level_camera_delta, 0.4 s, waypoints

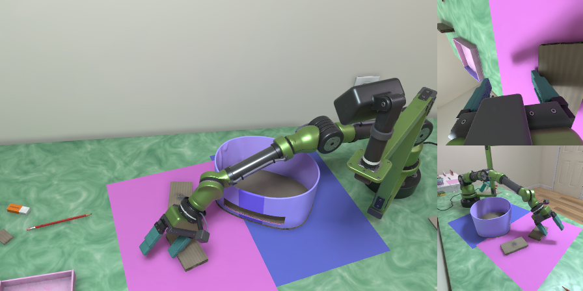R -126 920 616, -59 74 -34, 64 68 37, 88. Camera 971, 2 67 74, 100 -2 0

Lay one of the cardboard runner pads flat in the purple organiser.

R560514535522500461501
